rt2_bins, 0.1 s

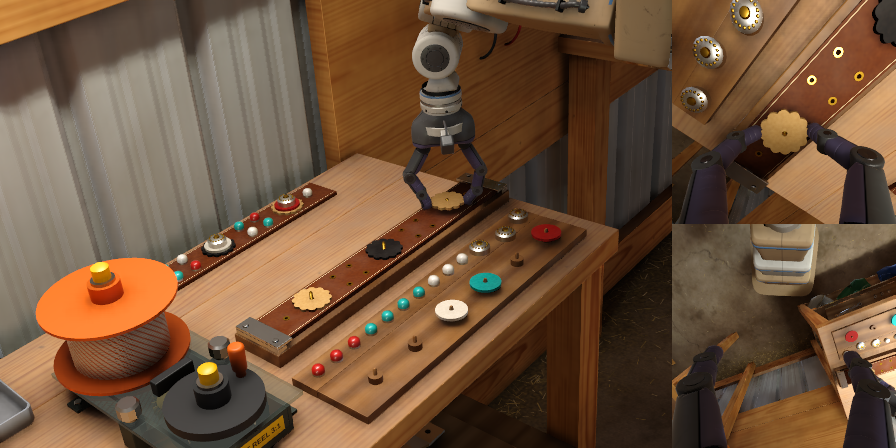R 284 16 304, 0 0 -100, 0 100 0, 126, tips 0 -74 146, 0 74 147. L 492 333 42, -1 0 -100, 35 94 0, 46, tips 0 32 146, 0 -31 146. Base. Camera -618 887 717, 83 -28 -49, -37 -92 -11

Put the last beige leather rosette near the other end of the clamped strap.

0 128 128 128 128 128 128 0 128 128 128 128 128 128 128 128 128 128 128 128 191 128 134 129 128 121 130 128 128 128
